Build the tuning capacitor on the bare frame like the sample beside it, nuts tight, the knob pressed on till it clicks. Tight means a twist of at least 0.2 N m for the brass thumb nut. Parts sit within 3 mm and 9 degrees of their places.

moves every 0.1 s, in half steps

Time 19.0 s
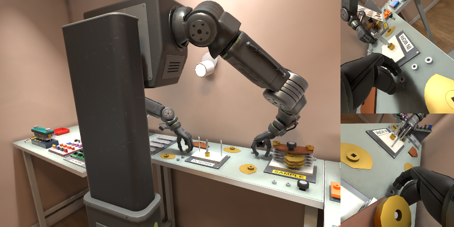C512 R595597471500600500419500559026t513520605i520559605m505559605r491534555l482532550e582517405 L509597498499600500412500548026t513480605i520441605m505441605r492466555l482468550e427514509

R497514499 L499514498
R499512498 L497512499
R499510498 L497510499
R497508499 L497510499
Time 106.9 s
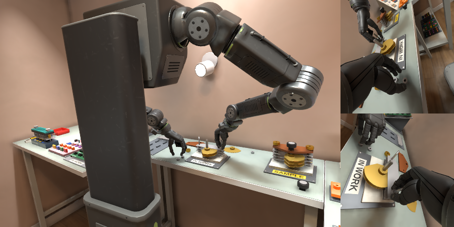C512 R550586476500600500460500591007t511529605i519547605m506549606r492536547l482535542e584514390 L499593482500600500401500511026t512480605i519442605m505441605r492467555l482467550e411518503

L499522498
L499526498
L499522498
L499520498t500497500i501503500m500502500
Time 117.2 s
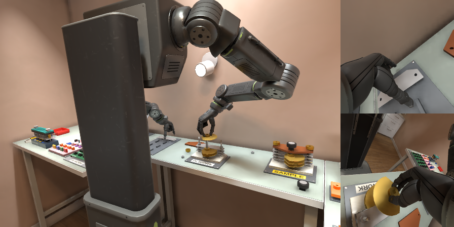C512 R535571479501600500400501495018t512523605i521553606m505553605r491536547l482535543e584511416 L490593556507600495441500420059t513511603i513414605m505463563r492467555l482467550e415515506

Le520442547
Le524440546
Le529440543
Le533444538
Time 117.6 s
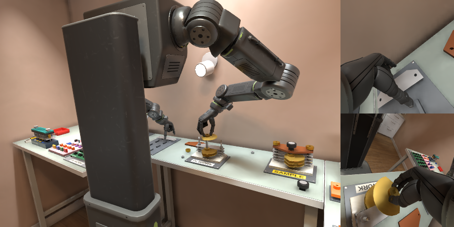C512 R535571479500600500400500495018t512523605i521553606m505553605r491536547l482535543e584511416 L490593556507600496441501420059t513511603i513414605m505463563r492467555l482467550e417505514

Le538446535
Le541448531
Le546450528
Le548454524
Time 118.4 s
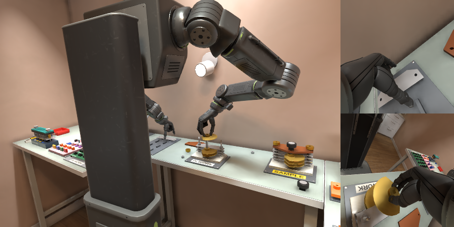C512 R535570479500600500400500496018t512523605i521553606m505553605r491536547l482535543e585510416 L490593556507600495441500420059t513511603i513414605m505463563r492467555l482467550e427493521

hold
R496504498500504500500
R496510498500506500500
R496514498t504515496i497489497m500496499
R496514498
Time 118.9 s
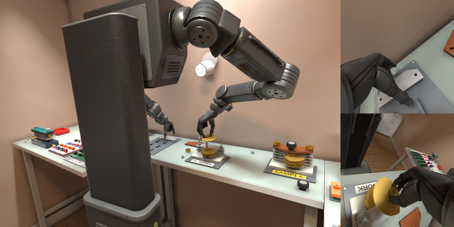C512 R535572479500600500400500498018t513523605i521553606m505553605r491536547l482535543e585511416 L490593556507600495441500420059t513511603i513414605m505463563r492467555l482467550e427493521

R497514499
R499514498
R499516498
R499518498t501515496
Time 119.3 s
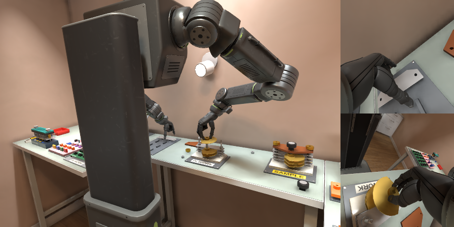C512 R534574479500600500400500498018t514522605i520554606m505552605r491536547l482535543e584512416 L490593556507600495441500420059t513511603i513414605m505463563r492467555l482467550e427493521

R499528498
R501538497
R501542497
R501540497
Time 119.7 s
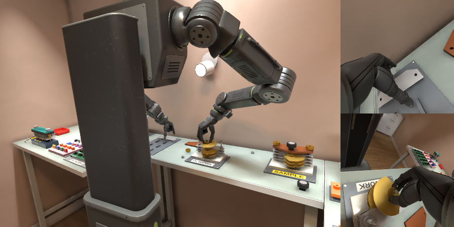C512 R534579479500600500400500498018t513522605i520553606m505553605r491536547l482535543e582514416 L490593556507600495441500420059t513511603i513414605m505463563r492467555l482467550e427493521

R499530498
R501520497
hold
hold
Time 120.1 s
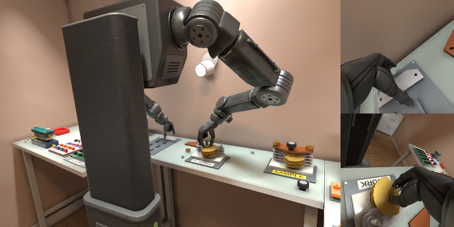C512 R534584479500600500400500498018t513523605i520553606m505553605r491536547l482535543e581516416 L490593556507600495441500420059t513511603i513414605m505463563r492467555l482467550e427493521

R499500498
Rt501515496i499489496m500496498
hold
hold
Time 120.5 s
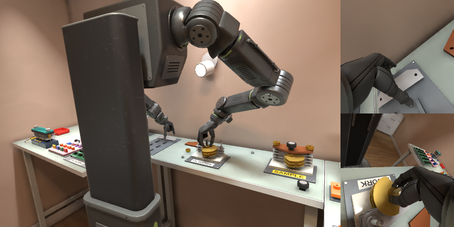C512 R534584479500600500400500498018t512523605i521553606m505553605r491536547l482535543e580516416 L490593556507600495441500420059t513511603i513414605m505463563r492467555l482467550e427493521

hold
L498500497t500495501i500505499
Rt502513497i498490497m500497499 L498502497t500491500i500511492
Lt500488496i500512491
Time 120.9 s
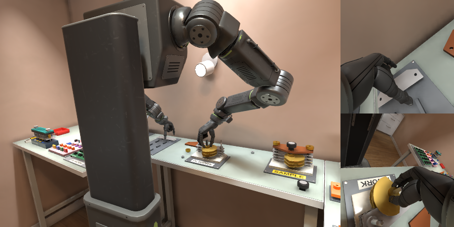C512 R534584479500600500400500498018t512522605i521553606m505553605r491536547l482535543e581516416 L490593556507600495441500420052t513506604i513421604m505463563r492467555l482467550e427493521

Ri498491497 Lt500486489i500510487
Lt500489488i500503494
Rt502510498i498493498m500498499 Lt500496493i500503495
R499498498t501503500i500498500m500499500 Lt500498497i499500500
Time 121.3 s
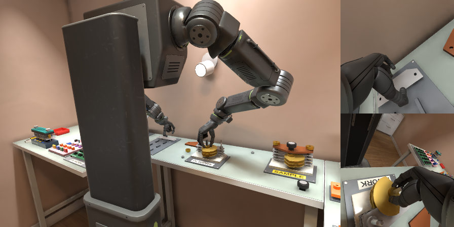C512 R534584479500600500400500498018t512522605i521553606m505553605r491536547l482535543e581516416 L490594556507600495441500420033t513492594i513430593m505463563r492467555l482467550e427494521

R499494498t500499500i500501500m500501500 L501500497t500498500i500504498m500500499l500500499
R501480497t500499500i500501500 L499508498t500500499i500500499m501500500l500501500
R501464497t500498500i500502500m500502500 L497516499t499499498i500500499m501500500l500501500
R501442497500502500500t500498500i500502500m500503500 L494524499m500500501
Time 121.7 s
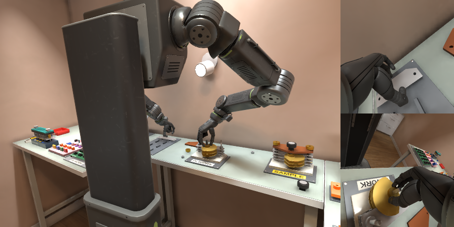C512 R534582479500600500400500498022t512520605i521555606m505554605r491536547l482535543e581515416 L490595556506600495441500420031t513491592i513431591m506463562r492467555l482468550e427495520

R506430499500506500500t500495500i500507500m500506500r500499501l500500501 L497528499t500500499m499500500
R527440502500514500500i500508499m500507500r500500503 L498526497l500499500
R555464506500526500500t501502499i499501499m500501500r500499504l501498504 L499520498
R592496511499548503500t501503499i499499499m500499500l501497504 L499512498
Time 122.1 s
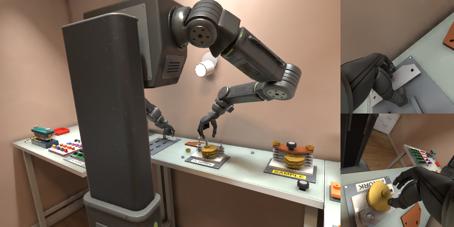C512 R538572479501600500400501505032t512517605i521561605m505561605r491536550l482535544e585511413 L489599556507600495441500420031t513491591i513431591m505463562r492467555l482467550e428499519

R622522514499566503500r500498504l501498504 Lt500497499i500503500
R638538517500582500500t500501500i500499500r500499504l500500503e516486450 L501502497t501495499i501505500
R643544517502590499500r500499503 L502500496
R643548517501594497500l500500502 Lt501495500i501505500
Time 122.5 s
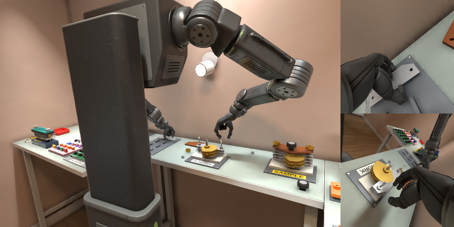C512 R559577482499600500411500545026t513520604i520559605m505559605r491534554l482533549e588508405 L490600556507600495441500420025t513487590i513435591m505463562r492467555l482467550e429499518

R643550517502594499500r500500501 Li500505500
R640552516502588499500 Lt500501500i500501500
R630556516502578499500 Lt499499500i500502499m500500499
R602554512501560497500 Lt500497500i501503499m501500497r500500498l501500498
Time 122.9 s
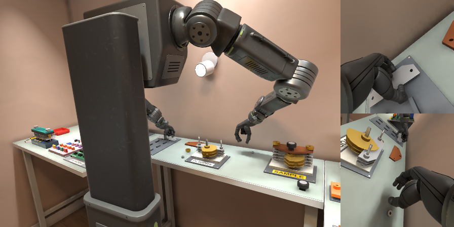C512 R582585485499600500443499582026t512520604i520559605m505559605r491534555l482533550e587510402 L490600556507600495441500420024t514487590i514437591m505463562r492467555l482467550e429499518

R569548509501542497500 Li501504499
R537534503501524497500 Lt500496499m500500497r500500497
Lm500500497l500500498
Lr500500498l500500498
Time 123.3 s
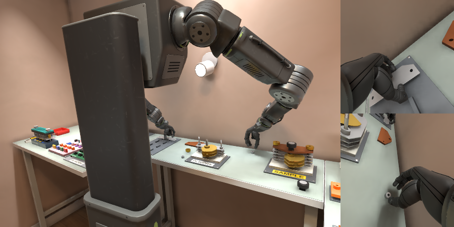C512 R591592486500600500460500591026t512520604i520559605m505559605r491534555l482533550e585513403 L490600556507600495441500420023t513486590i514437591m505463558r492467553l482467548e429499518

Lm500500498r500499498
hold
Lt500496499i500505499m500500498r500499498l500499498
hold
R498498501
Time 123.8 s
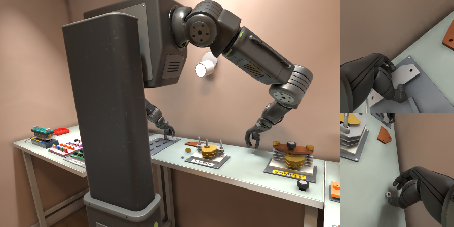C512 R591592486500600500460500592026t512520604i520559605m505559605r491534555l482533550e585513403 L490600556507600495441500420023t513485590i514437591m505463555r492466550l482466545e429499518

Lt501495499i501506499m500500498r500499498l500499498
hold
hold
R497508499 L499492498t500495499m500499499r500499499e508488505
R497518499 L500482496
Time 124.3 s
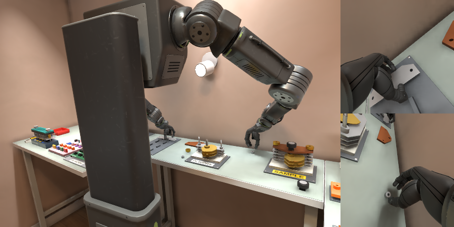C512 R591592487500600500460500592026t512520604i520559605m505559605r491534555l482533550e585513404 L490600556507600495441500420023t514485590i514437591m505463553r492465548l482465543e429499518

R497526499 L508466486
R497526499 L518450472
R499522498 L538442443t500497499i500504499e491468513
R499518498t500503500i500498500m500497500 L560438415m500500501r500500501l500500501
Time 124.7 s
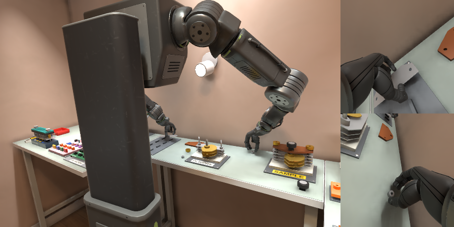C512 R591597487500600500460500591026t512520604i520559605m505559605r491534555l482533550e583515406 L493593552507600496441500419023t514485590i514437592m505462553r492464547l482465543e428494521

R499514498t500508500i500492500m500492500 L579440392
R499510498t500504500i500496500m500498500 L587444379m500501502e538488504
Rt501506499i499497500m500497499r500500499l500500499 L591448375e555494501
Rt500502500i500497500m500496500r500500501l501500500 L590452373e572498498
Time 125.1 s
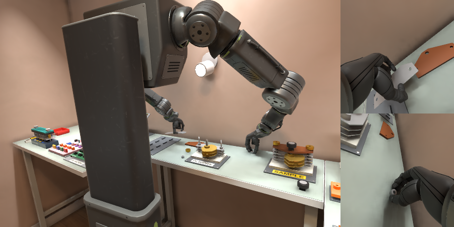C512 R591599487500600500460500592016t513525604i520554605m505554605r491534555l482533550e582516407 L506584534506600496441501419023t514485590i513437592m505463555r492464548l481465544e432491521

Rt500504500i500495500 L590452373t499497499m500500501r500501501l501501501
Ri500495500m500496500r500500501l500500501 L590452373
Ri500498500m500499500 L590452373e592508481
Rt500504499i500498499m500498499r500500499l500500499 L590454373e599508474
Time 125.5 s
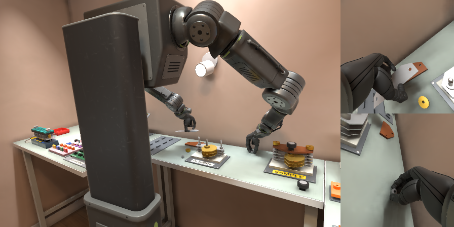C512 R591599487500600500460500592010t513528605i520550606m505550605r491534556l482533550e582516407 L522576513506600496441500419023t514485590i513437592m505463556r492465549l482466545e445492520

Rt501507498i499497499m500497499r500500497l501500498 L590456373e605508465
L591460375e606514455
Rt501507498i499495499m500496499l501500498 L584474382e600518449
Rr500500498l500500498 L574490395e590524444
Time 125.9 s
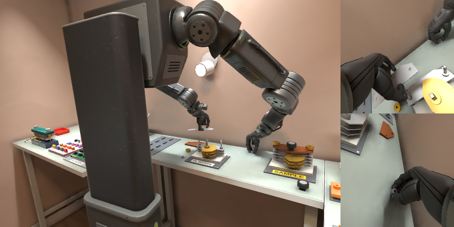C512 R591599487500600500460500592008t513529604i520550606m505549605r492534553l483533548e582516407 L537570493506600496441500419023t514485590i513437592m505463556r492465549l482466545e462494513

Rr500500498l500500498 L553510422e565526450
Rr500500498l500500498 L532526449e543528459
Rr500500498 L515524474
hold
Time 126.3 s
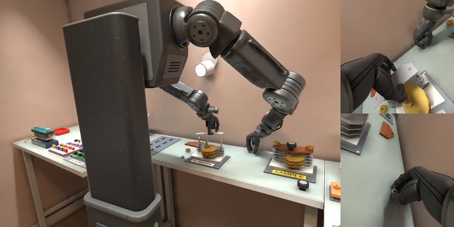C512 R591599487500600500460500592007t513529604i520549606m505549605r492533551l482533546e582516407 L544573482506600496441500420023t514485590i513437592m505463556r492465549l482466545e471498506

Ri499497499r500501498l500501499
hold
hold
hold
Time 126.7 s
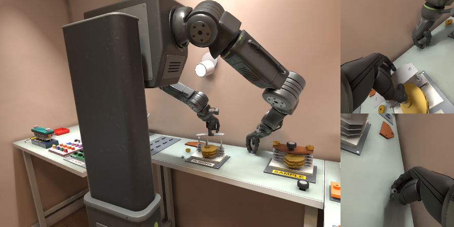C512 R591599487500600500460500592007t513529604i520549606m505549605r492534549l482534545e582516407 L545574482506600495441500420023t514485590i513437592m505463556r492465549l482466545e471499506

Rr500501499l500501499
hold
hold
L496504500505502508500e505510490
L497510502512502516500e509520480
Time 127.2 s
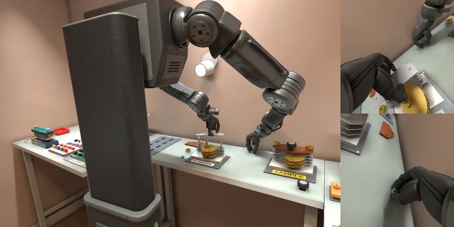C512 R591599487500600500460500592007t513529604i520549606m505549605r492535549l482535544e582516407 L545574482504600497440500420023t514485590i513437592m505463556r492465549l482466545e471499506

L496512500512502516500e506526480
L496512500e499526484
L496508500
hold
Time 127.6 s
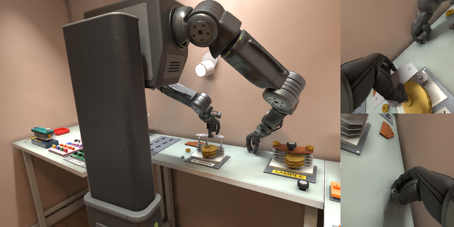C512 R591599487500600500460500592007t513529604i520549606m505549605r492535549l482535544e582516407 L544576483498600501440500420023t514485590i513437592m505463556r492465549l482466545e472503503

hold
hold
hold
L498502497
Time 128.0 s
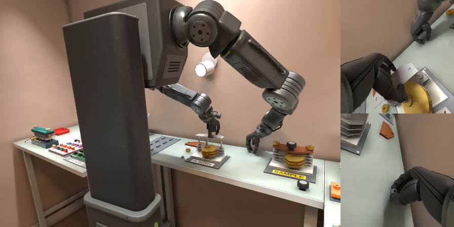C512 R591599487500600500460500592007t513529604i520549606m505549605r492535549l482535544e582516407 L544576483498600501440500420023t514485590i513437592m505463556r492465549l482466545e472503503

L498506497e494516494
L498510497e490524492
L496512498e487526491
L497512499e489524490
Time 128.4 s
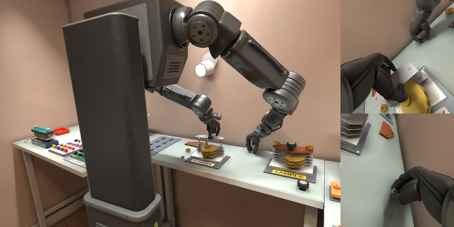C512 R591599487500600500460500592007t513529604i520549606m505549605r492535549l482535544e582517407 L544578482498600501440500420023t514485590i513437592m505463556r492465549l482466545e470506502

L497514499501500502500e492524486
L499516498e495524484
L499518498502500503500e497524480
L497522499505500504500e497524480
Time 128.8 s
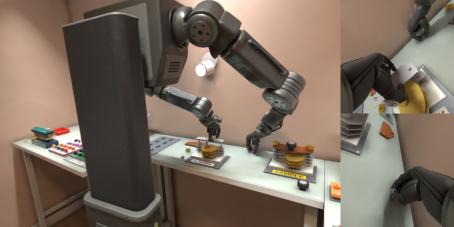C512 R591599487500600500460500592007t513529604i520549606m505549605r492535549l482535544e582516407 L544581482497600502440499420023t514485590i513437592m505463556r492465549l482466545e469510499

L497524499e499524479
L497528499e496526479
L497528499e494526480
L496524498e491524482
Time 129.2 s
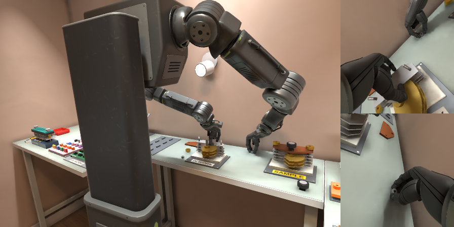C512 R591599487500600500460500592007t513529604i520549606m505549605r492535549l482535544e582516407 L544585482495600503440500420023t514485590i513437592m505463556r492465549l482466545e469514496

L497516499500500500500e493520485
Le494514490
L497502499
hold
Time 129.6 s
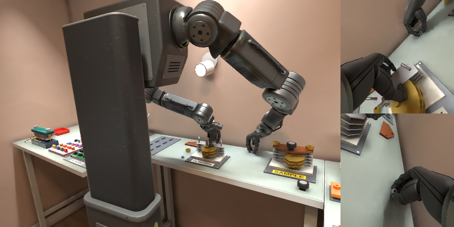C512 R591599487500600500460500592007t513529604i520549606m505549605r492535549l482535544e582516407 L544587482495600503440500420023t514485590i513436592m505463556r492465549l482466545e467517494

hold
hold
Lt499499500i500503499
Lt500500501i500501500
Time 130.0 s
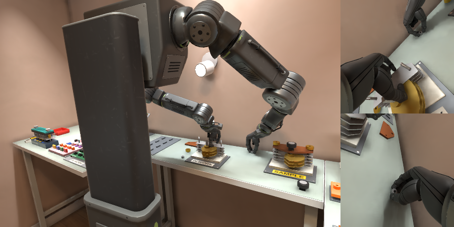C512 R591599487500600500460500592007t513529604i520549606m505549605r492535549l482535544e582516407 L544587482495600503440500420023t513485590i513436592m505463556r492465549l482466545e467517494

Lt500501500i500499500
Lt500502500i500498500
Lt499503500i499497500
Lt499503500i500496500
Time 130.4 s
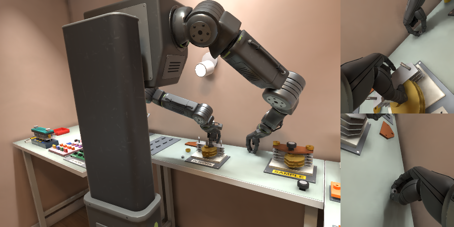C512 R591599487500600500460500592007t513529604i520549606m505549605r492535549l482535544e582517407 L544587482495600503440500420026t513487590i513434592m505463556r492465549l482466545e467517494

Li500497500
Lt500502500i500498500m500500503r500500502l500500501
Lm500500504
L497496499m500500505e498504497
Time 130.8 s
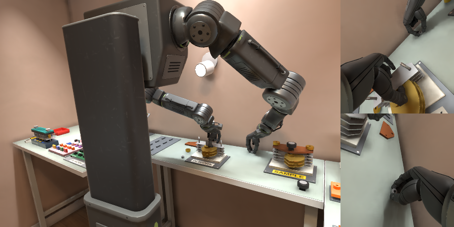C512 R591599487500600500460500592007t513529604i520549606m505549605r492535549l482535544e582516407 L544587482495600503440500420029t513489591i513432592m505463559r492465551l482466546e467517494

R497490499 L497486499m500500504r500500502l500500501e491508496
R494478499 L497474499l500500501e488508500
R483458496 L497450499l500500501e492494514
R463440490e533462465 L499422498500502500500r500500502l500500501e519440545
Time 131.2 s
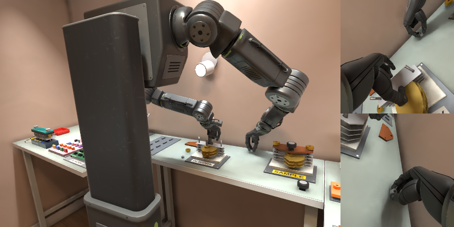C512 R590595487500600500460500592007t513529604i520549606m505549605r492535549l482535544e583515405 L544582482495600503440500420030t513490591i513432592m505463562r492465553l482466547e466518494

R434428482 L488406500499504498500l500500501e533394569
R406422474t500508498i500495498 L472408504500506500500l500500501e530374578
R383422467t500509497r500501499l500500499 L446430508498508501500t500499500i500501500r500500501l500501503e500396571
R370422466t500510497i499495498m500496498 L422458511498510501500r500501502e464432563
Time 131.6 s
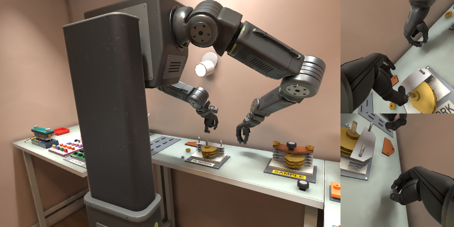C512 R578585483501600500460500592007t512529604i520549605m505549605r492535548l482535544e589507397 L541570483497600503437500422030t513490591i513432592m505463562r492465554l482466548e469502506

R367426465t501510497 L398488514497514499500r500501501l500500501e430464558
R371430467 L377518518496518498500l501500501e404486553
R389440473 L366546520496520498500e389500546
R414454479 L368566519496520498500e391510533
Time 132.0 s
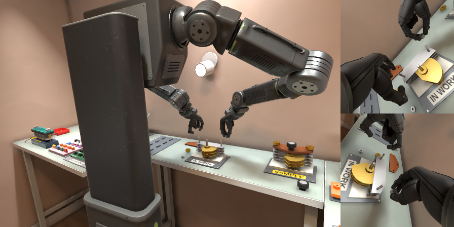C512 R556572478501600500460500592007t512529604i520549605m506549605r492536548l482535543e590505391 L521572486498600502429500429028t513489591i513432592m505463562r492466555l482467550e455497515

R444470486 L386582514496518498500
R469484491 L410592511496516498500
Rt502508498r500500499 L438592506497514499500e433548487
Rt502506498i500496499m499497499 L462580503497510499500e452548480
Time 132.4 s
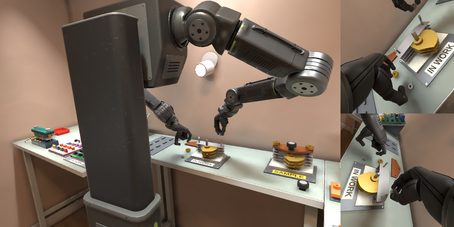C512 R551569476500600500460500592007t513529604i520549605m506549605r492536547l482535543e590505390 L507586488500600500423500436028t513489591i513432592m505463562r492466555l483467550e441502516

Rr499500500 L479558501
L491532501
Rt500506498r500500501l501500501
hold
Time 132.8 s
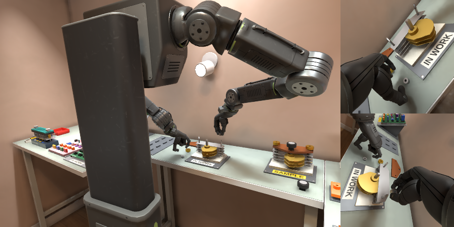C512 R551569476500600500460500592007t513529604i521549606m505548605r491536548l482535543e590505390 L505592488500600500422500437028t513489591i513432592m505463562r492466555l483467550e437507514

hold
hold
Lt500501501i500499501m500500501
Lt501504506i500495507m499499508
Lt502511512i502486512m499489529
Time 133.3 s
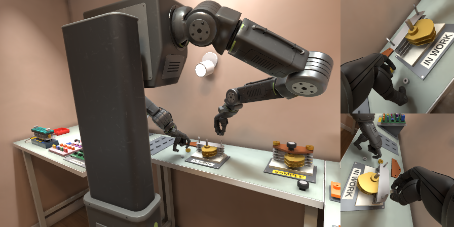C512 R551569476500600500460500592007t513529604i521549605m505548605r492536548l482535544e590505390 L505592488500600500422500437033t513491594i513429596m505463567r492466555l483467550e437507514

Lt498517511i505478509m499464540
Lt500517506i504485505m501452533
Lt501511502i505495502m501457515
Lt501505500i503503502m501481502
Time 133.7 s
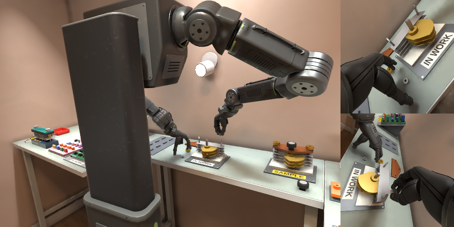C512 R551570476500600500460500592007t513529604i521549605m505548605r492536548l482535544e590505390 L505592488500600500422500437081t514510603i518411604m505416606r492466555l483467550e437507514

Lt499502500i502501500m500491499
Lm500496500
hold
hold
R498506497 L497502499t500496501i501502500m500505500
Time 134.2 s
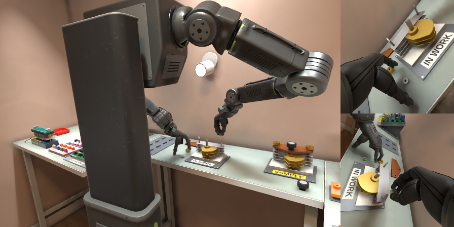C512 R551570476500600500460500592007t513529604i521549605m505548605r492536548l482535544e590505390 L505592488500600500422500437081t513511603i519414605m505410605r492466555l483467550e437507514

R500516496 Lt500491501i501507500m500510500
R500522496 L497502499t500489501i501509500m500511500
R500524496 Lt500487500m500512500
R499522498 Lt500488500i500507499m500512500
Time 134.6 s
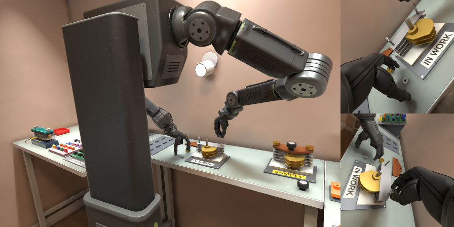C512 R551573476500600500460500592007t513529604i521549605m505548605r492536548l482535544e589506390 L505593488500600500422500437064t513499605i520424606m505422605r492466555l483467550e437507513

R499522498 Lt500488500i500509499m500512500
R497534499t502506498i498495498 Lt500487500i500510500m500512500
R497544499 Lt500488500i500512500m500511500
R497542499 Lt500498500i500501500m500501500l500500499
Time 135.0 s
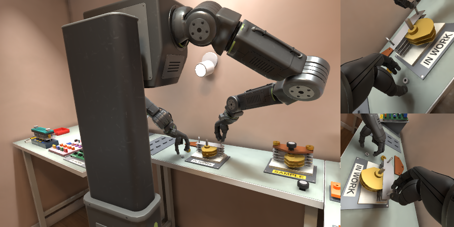C512 R551577476500600500460500592007t513529604i520549605m505548605r492536548l482535544e588509390 L505593488500600500422500437039t513486605i520433605m505435606r492466555l483467550e437507513

R499530498 Lt500494499i499504499m500503499r500500498l500500498
R499518498 Lt500498500i500504500m500503500r499500500l499500500
R497510499 Lt500499500i500503500m500503500
Rt500507498 Lt500495499i500504500m500504499r500500499l500500499
